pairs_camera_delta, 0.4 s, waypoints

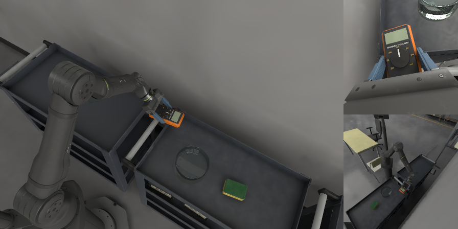R -29 -3 1183, 61 62 50, -38 78 -50, 80. Camera 1102, 6 -52 -85

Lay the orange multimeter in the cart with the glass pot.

position x=+101 y=+67 z=-18 rotation rx=+0.0 ry=+0.1 rz=-0.7 grip=-10
